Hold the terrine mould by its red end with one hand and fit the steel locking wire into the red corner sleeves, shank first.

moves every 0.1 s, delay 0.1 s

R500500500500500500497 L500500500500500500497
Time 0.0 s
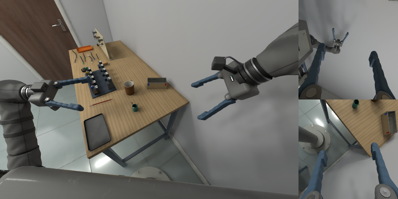C548 R547576317465590526501473596124e635500250 L436571324599508509492484598124e383622257

R497499499 L501501501499500501500
R493496497499498500487 L502503501497500502486
R485492493498496500500 L505507503494499504500
R476486488496494499476 L508511506490498507486
R466480483494491499500 L511516508486498510500
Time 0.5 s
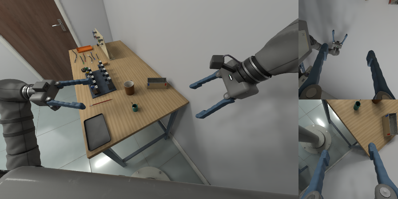C548 R544575316465590524499474597106e633499251 L437572325599511509492488599105e382621257

R457474478493488500486 L514519510483497512485
R454469474492486501500 L515521511482496514500
R453465471492485502485 L516521511481494514486
R456461469491483502500 L515521512481493515500e489485514
R459458467491482503485 L516520511481492515485
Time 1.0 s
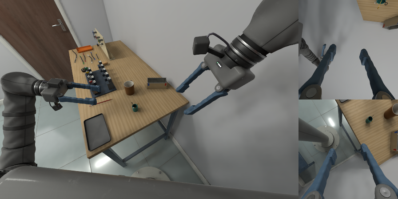C548 R527563306463592509482483597070e623489258 L443580329595531509487510599068e377615260

R465454466492480504500 L515520512482492515500
R471450466492480505485e489496513 L515520512482491514486
R479446466493479506500 L515520511482490514500
R486444467494478506485 L516520511483489514486
R495442468495478506500 L516519511483489515500
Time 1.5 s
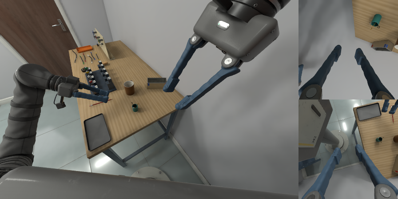C548 R514543292459590488456492589036e616485263 L450588334585552509471532590035e373609268

R504440470496477506500 L515519511484488515500
R513441473498477506500 L514520512485487515500
R520442474500477506500e506504499 L514521512485487515500e505488528
R527445475503478505500e508505495 L515521511486486515500
R533448475505479504500e510505492 L515521512486486515500
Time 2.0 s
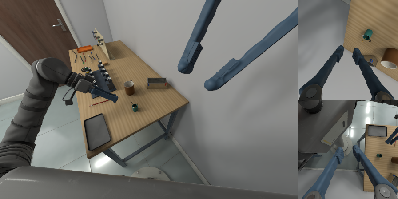C548 R517519280458587473431489571027e616485263 L456597339570571508449543574027e372602278

R538454472508480504500 L515521511487485515500
R541460468511481504500 L515521511488484515500
R542469463514483503500 L515522511489484515500
R542477458516485503500 L515523511489484515500
R540486454518486503500 L514524512490483515500
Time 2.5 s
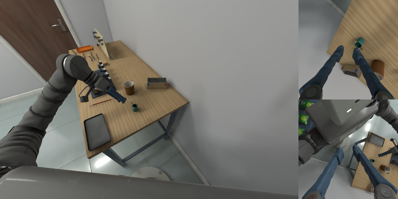C548 R533501268461588475415476547027e622487256 L463606344552585506425541552027e377598292

R537494451519487503500 L515524512491483515500e519488530
R534501449519488503500 L515525511492482515500e517483530
R532508449519489503500 L515526511492482515500e516478530
R529512452518491503500 L513526511493482515500e516478528
R526514458517493503500 L512524510495484513500e517480526
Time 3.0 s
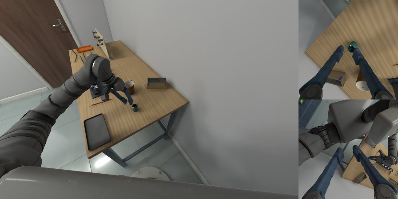C548 R547500247459591493411461523027e633496241 L469617348531595504408528526027e385592304

R520513468513495503500 L510520508497487511500e515484520
R514510478509496502500 L507514506498491508500e511488515
R508507487505497501500 L504508504499494505500e507492509
L501504502499497502500
hold
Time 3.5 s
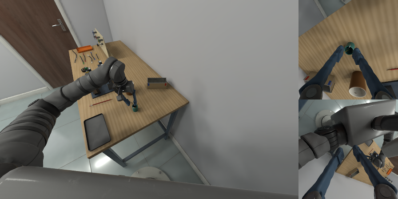C548 R554505236456589505411455510027e640507232 L473623351517599503402516510027e391585313

hold
L500500500
R502502497501500501500
R505505494503500502500 L501502500e498497500
R510511487507499504500 L501504500
R515516482511498505500 L501506500500500500497
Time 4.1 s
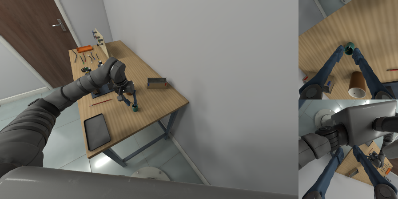C548 R555506234455589507412454509027e641508231 L473624351517599503402517509027e391585313

R520522480514498508500 L501508500
R522526482516499511500 L501510499500500500496e498501498
R521528491515501514500 L501512499
R518528501513502516500 L501513500
R513525515509503518500 L501513500
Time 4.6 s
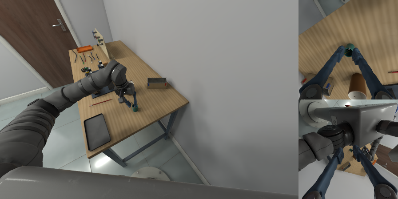C548 R563515228442578524419441498027e649528225 L473628351517599503402516509023e390585313

R509522528505504520500 L501513500
R505518540501504521500 L501512500
R502516549498504521500e494569490 L501512500
R500515556495504521500 L501511500
R498514560494503521500 L501510500
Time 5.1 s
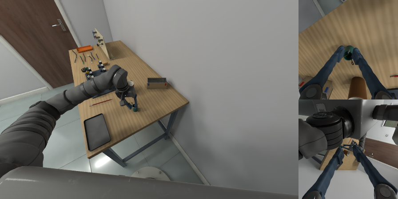C548 R566524242423557530440420498027e651560222 L474633351517599503402517510023e390587311

R497515561493503521500 L500509500
R496516560493502520500e486541484 L500508500
R496517554494502519500e487533484 L500506500
R496515547495502516500 L500504500
R497512535496503512500
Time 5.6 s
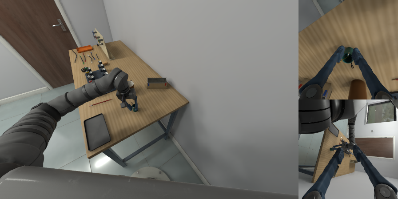C548 R565530266410535527466406508027e645580216 L474636351517599503402517509023e391589310

R498508524498502508500
R499504513499502504500
hold
R500501502
hold
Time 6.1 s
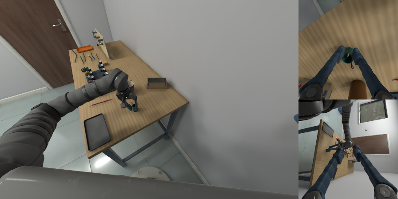C548 R564533274408527528475404511027e643585214 L474637351517599503402517509023e390590310

hold
hold
L500500500500500500477
hold
hold
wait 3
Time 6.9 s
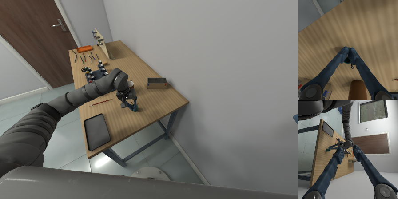C548 R564533274408527528475404511027e643585214 L474637351517599503402517509001e390590310

hold
hold
L500498499
L499493497
R499501503499500501500 L497484492
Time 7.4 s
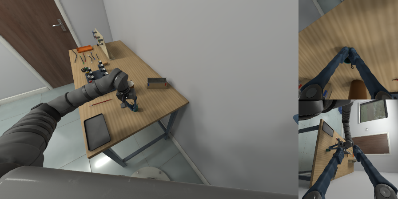C548 R564533274408527528475404511027e643585214 L474636351517599503402517509001e390590310

R498503508499500502500 L496474487
R495508517497501505500 L497467486500498499500
R492514529496502508500 L502463488499495499500
R488521541494504511500e496506492 L509464497498490498500
R485527551493505514500e496505492 L519468507498485497500
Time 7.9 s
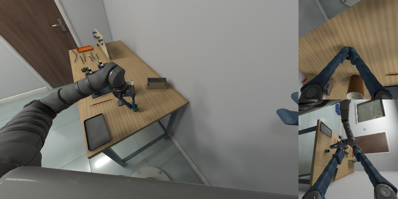C548 R562536280407523528481403515027e642586213 L473625346518598504402518506001e388585311

R484533556492507516500e496505492 L525473516498480496500e521491519
R485537557491509517500 L529477521498478495500e525492519
R486539557490511518500 L530479523498477495500e525491519
R488541556490513518500 L531480524497477494500e524490518
R491542555489514517500 L531482524497476494500e525491516
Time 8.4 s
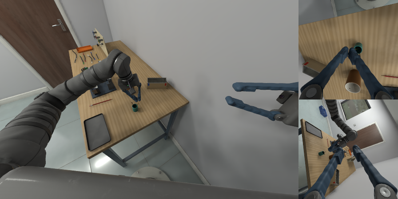C548 R556550303406504535506404528027e641588212 L484614353522597506405523477001e396581318

R493542554488515517500 L530482525497477494500e524490515
R495542553488516516500 L530483525497477494500e524491514
R497541552488516516500 L530484526497477494500e525492513
R497541552488517515500 L529485526497477493500e524490512
R497540552488517516500 L529485526497477493500e524492511
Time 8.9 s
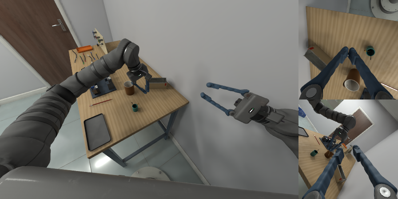C548 R553567325416489553535415538027e639593215 L496607364527596509420528446001e407576325

R497539553488516516500 L528486527496477493500e524491510
R496539554488516516500 L528487528496477493500e524491510
R495538556488516515500 L527488529496477493500e525492509
R494538557488516516500 L527488528496477492500e526494508
R493537558488516516500 L526489528495478492500e525493507
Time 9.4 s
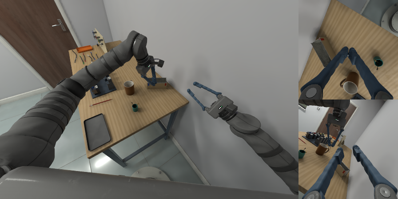C548 R551583348434482573562433540027e633606226 L508601375532594513446530422001e418572330

R492537560487515516500 L526489529495478492500e525492506
R490535562487515515500 L525490529495478492500
R489533563487515515500 L525491529495478492500e526492505
R488532564486516514500 L524491530495478492500e525491505
R486530565486516514500 L523491530494478492500
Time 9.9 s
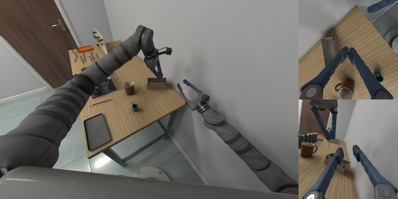C548 R547598373455483588583456534027e623617244 L519597387538591517476527407001e429569332

R486528566485516513500 L523492530494478491500
R485526566484515513500 L522492530494478491500e527492502
R485524565483515512500 L521493530493478491500e526490502
R485524564482515512500 L521493530493479491500
R486522562482515511500 L521494530493479491500
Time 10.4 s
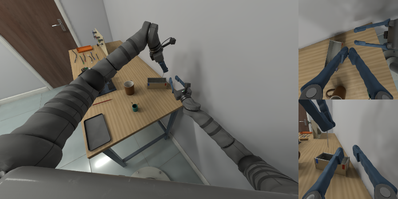C548 R541609400477496597595479522027e606622267 L528594400543588520510517402001e440565334

R487522560481514510500 L520494530493479491500
R489519556482513509500e448489549 L519494529493480491500
R491517549483512509500e451486544 L516495526494482492500
R493513539485510507500 L513496521495485493500
R496509528489508505500 L509497515497489495500
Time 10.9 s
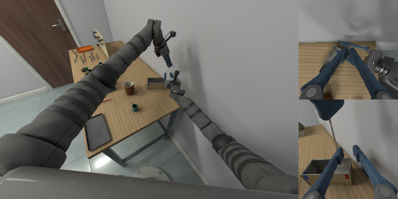C548 R536617423494518598600496506027e586620288 L536591411547585523538504408001e455560333

R498505517493505503500 L506498509498493497500
hold
hold
R500500501
hold
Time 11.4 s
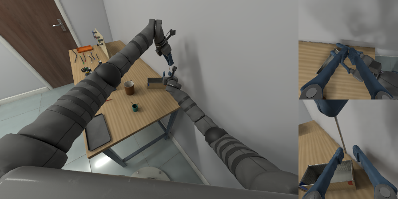C548 R535619429499526597600500501027e578616295 L538591415548584525546500411001e459557333

hold
R500503500 L500503500
R500508500500500500496 L500507500
R500516500 L500514500
R500522500 L500520500
R500525500 L500528500500500501500
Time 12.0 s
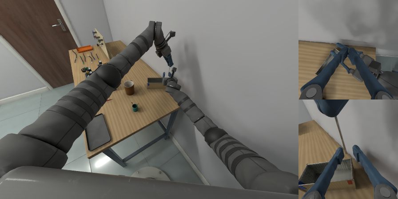C548 R535622429499526597600500501023e578617295 L538593415548584525546500411001e459559332

R500524500 L501535500e499514499
R500520500 L501539501
R500515500500500500486 L500539500499500501500
R500509500 L500535500
L500529500
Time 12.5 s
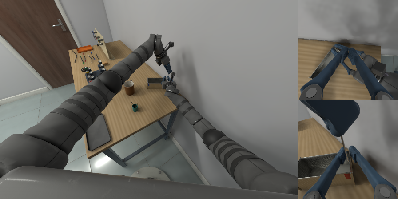C548 R535631429499526597600500501007e576618293 L538608415547585524545500411001e459565332

R501502499 L500523500
L500515500
L500508500
R500500500500500500503
R500500500500500500503
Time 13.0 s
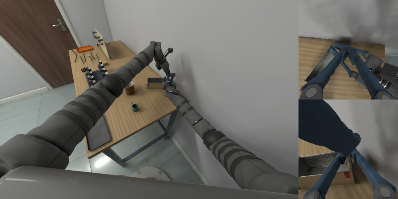C548 R536632429499526597600500501007e576619293 L538616415547585524545500411001e460569331

R500500500500500500493
hold
hold
hold
R500500500500501500500 L500500500
R500500500500502500500
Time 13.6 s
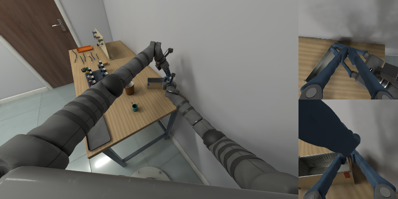C548 R536632429499526597600500501001e576619293 L538616415547585524545500411001e460569331

R499500500500503500500
hold
hold
hold
R500500500
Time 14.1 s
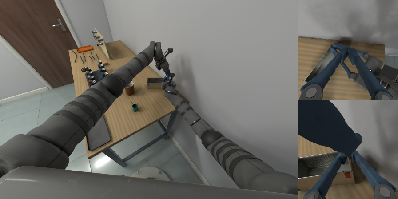C548 R535632429502526597600500498001e574619292 L538616415547585524545500411001e460569331

hold
L500500500500500501500
L500500499
hold
L500501499
L500503499
L500504500
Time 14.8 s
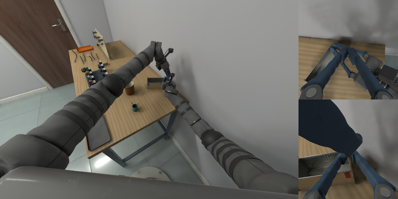C548 R535632429502526597600500498001e574619293 L538616414546585524545500411001e460569331

L500504500
L500503500
hold
hold
hold
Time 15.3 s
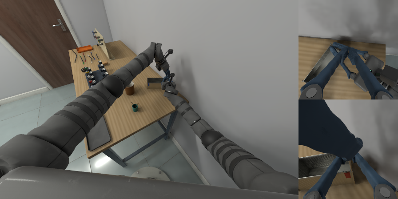C548 R535632429502526597600500498001e574619292 L538617414546585524545500411001e460570331

L500504500
L500508500
L500514500
L500517500
L500517500
L500515500
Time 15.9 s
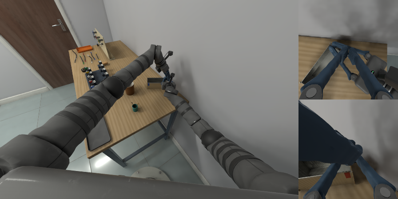C548 R535632429502526597600500498001e574619292 L538621414546585524545500411001e461571330

L500510500
hold
hold
hold
L500500500500500500510
hold
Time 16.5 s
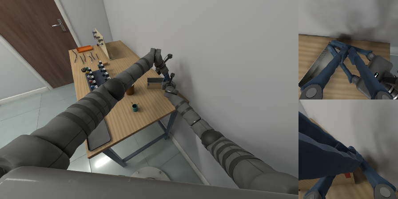C548 R535632429502526597600500498001e574619293 L538625414546585524545500411001e461573330

L500499500
L499495499
L498489499500500500505
L496480498500500500492
L494472497500500500497
L491463495
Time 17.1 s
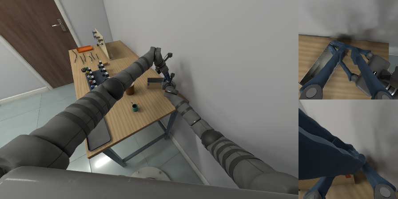C548 R535632429502526597600500498001e574619292 L538622414546585524546500411014e459572330

L488457493500500500516
L483451491
L481447490500500500506
L481449490
L483455491
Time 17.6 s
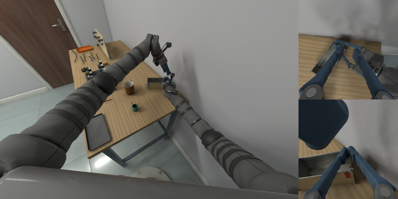C548 R535632429502526597600500498001e574619292 L532604411546585525546501411028e449567333

L488466493
L491477495
L496488497
L498495499499500500503
L500498500499500500503
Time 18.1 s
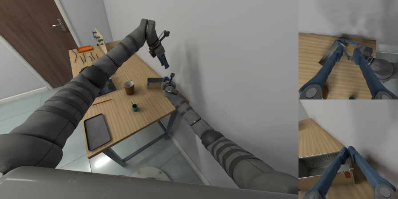C548 R535632429502526597600500498001e574619292 L527590408546585525546501411028e443561334

L500500500500500500503
L500500500500500500503
hold
hold
L500500500
hold
